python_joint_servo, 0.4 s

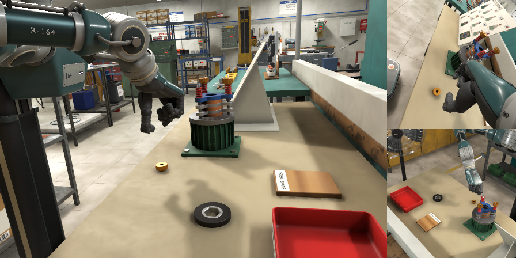R joints 121 84 -126 132 103 -50 -24, 371 -187 94, -2 0 -100, 42 91 -1, 22, tips 16 21 106, 17 72 108, 6 43 74, -10 41 66, -21 39 59. Torso joints 611. Base. Camera 484 -772 264, -6 96 -28, 100 5 -7
arm.servo_j([2.105, 1.468, -2.204, 2.299, 1.799, -0.870, -0.424])
arm.gripper.move(0.022)
arm.move_thumb(0.016, 0.021, 0.106)
arm.move_index(0.017, 0.072, 0.108)
arm.move_middle(0.006, 0.043, 0.074)
arm.move_ring(-0.010, 0.041, 0.066)
arm.move_little(-0.021, 0.039, 0.059)
torso.move(0.611)
base.move(0.000, 0.000, 0.000)

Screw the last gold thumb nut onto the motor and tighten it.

arm.servo_j([1.779, 1.412, -2.096, 2.211, 1.831, -0.771, -0.734])
